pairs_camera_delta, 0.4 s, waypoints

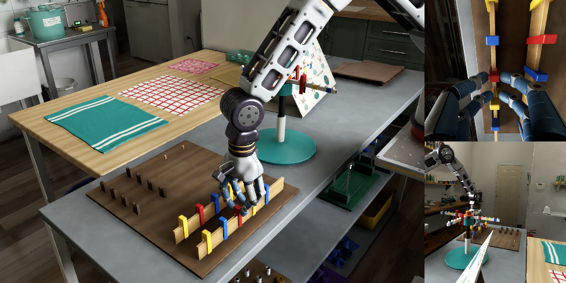R 72 150 894, 4 87 49, -74 -30 60, 17, tips 19 -18 147, 18 15 147, -18 13 146, -18 -11 147. Base. Camera 1499, -4 -87 -49

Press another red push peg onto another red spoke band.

position x=-1 y=-24 z=-13 rotation rx=+0.0 ry=-0.4 rz=-0.3 grip=-17 thumb thumb_x=+0 thumb_y=+33 thumb_z=-19 index index_x=+0 index_y=-44 index_z=-30 middle middle_x=+0 middle_y=-41 middle_z=-29 ring ring_x=+0 ring_y=+42 ring_z=-31 | base forward=+0 left=+0 turn_left=+0.0
